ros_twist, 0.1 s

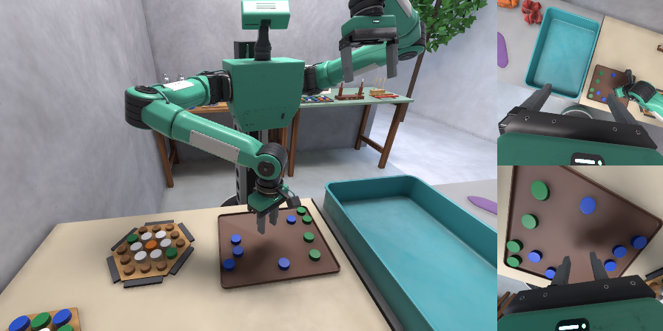R 640 -199 845, -1 0 -100, 43 -90 0, 38. L 621 59 1230, 39 1 -92, -4 -100 -3, 110. Base. Camera 1081 -391 1313, -83 26 -50, 30 95 -1

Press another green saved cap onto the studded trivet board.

right_twist: {linear: {x: 0.065, y: 0.217, z: -0.016}, angular: {x: 0.01, y: -0.04, z: -0.19}}
right_gripper: {position: 0.038}
left_twist: {linear: {x: 0.000, y: 0.000, z: 0.000}, angular: {x: 0.00, y: 0.00, z: 0.00}}
left_gripper: {position: 0.110}
cmd_vel: {linear: {x: 0.000, y: 0.000}, angular: {z: 0.00}}
